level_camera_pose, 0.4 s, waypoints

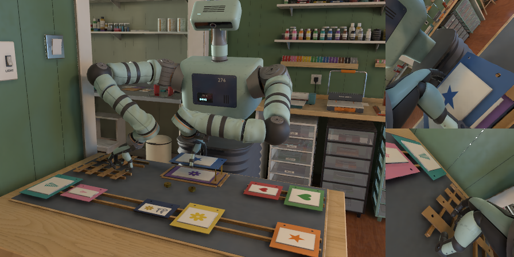R -255 456 1168, -3 100 1, -93 -3 37, 24, tips 13 14 90, 13 65 92, 5 37 62. L 25 420 1181, -3 100 3, -39 2 -92, 81, tips 14 21 97, 18 -100 98, 3 -99 99. Base. Camera 1267, 0 24 97, 100 -2 0
R436614542497600501407497537024t500500500i500500500m500500500 L506605545497600503461502408081t500500500i500500500m500500500 B500500500

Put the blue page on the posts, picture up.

L506608545498600503461502408081t499499500i500503502m500502500
